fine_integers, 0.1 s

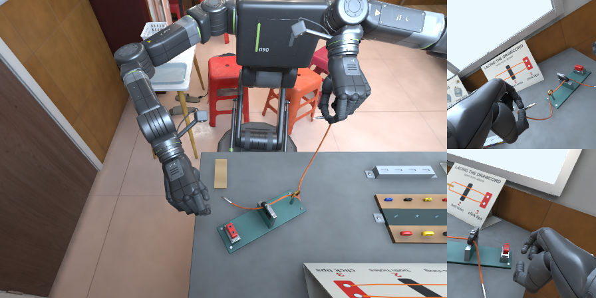R 689 -165 82, 21 47 -86, 91 23 35, 6, tips 17 32 106, 18 63 108, 6 43 74, -10 40 66, -21 39 59. L 506 95 200, 22 -7 -97, -95 -26 -19, 0, tips 18 -37 106, 19 -52 108, 7 -45 63, -10 -43 56, -22 -42 51. Base. Camera 903 -95 593, -60 -8 -80, -10 99 -2
68854,-16464,8186,-17073,-23830,-7895,625,1728,3179,10627,1795,6258,10801,635,4348,7421,-1025,4011,6567,-2124,3883,5948,50601,9509,20016,-24085,18655,-3348,0,1752,-3668,10643,1930,-5172,10793,661,-4481,6348,-1002,-4264,5635,-2184,-4153,5132,0,0,0

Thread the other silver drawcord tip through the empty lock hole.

68818,-16433,8170,-17074,-23831,-7884,681,1731,3164,10632,1800,6249,10795,616,4375,7361,-989,3983,6543,-2159,3928,5865,52369,14432,22784,-24205,17809,-3574,0,1765,-4123,10391,2008,-4865,10589,662,-4386,6607,-1007,-4159,5840,-2084,-4101,5282,-14,15,0
